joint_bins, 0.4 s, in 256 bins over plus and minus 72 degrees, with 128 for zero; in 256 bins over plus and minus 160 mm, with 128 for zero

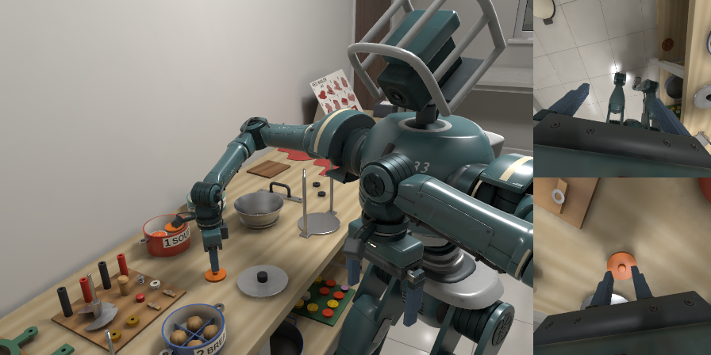R joints 55 81 -72 115 -102 77 55, 362 -382 844, 0 0 -100, -36 -93 0, 32. L joints 103 49 -79 130 -70 100 -97, 314 161 1061, 0 0 -100, 0 -100 0, 110. Torso joints 380. Base. Camera 755 544 1526, -48 -78 -40, -84 55 -5

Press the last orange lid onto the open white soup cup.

125 126 126 126 124 124 128 74 128 128 128 128 128 128 128 255 128 128 128 128
